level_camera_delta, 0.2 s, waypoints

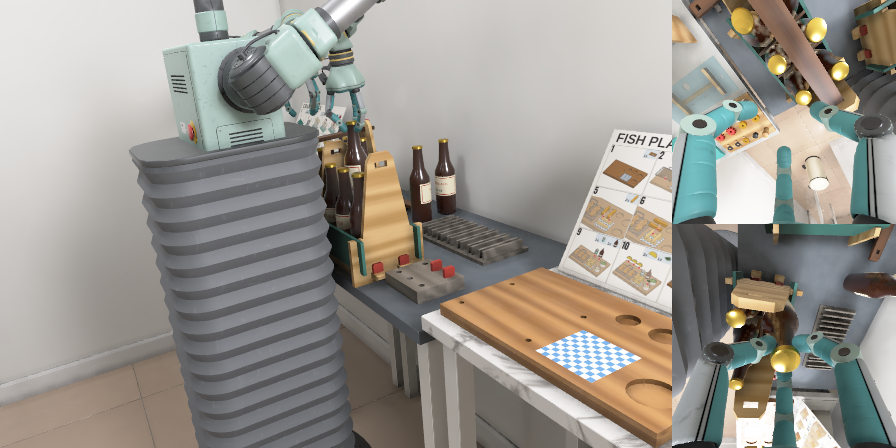R 15 208 1378, 5 100 7, 99 -5 10, 21, tips 0 -18 145, 16 9 146, -17 10 146. L -108 190 1665, 1 100 -2, 44 -3 -90, 63, tips 0 39 147, 34 -20 147, -34 -20 147. Base. Camera 538, -4 31 95, 99 11 0

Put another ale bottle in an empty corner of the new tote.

R501525500500500500496t500526484i465482472m535478471 L501500500500500500499t500501500i500499500m499500500 B500500500
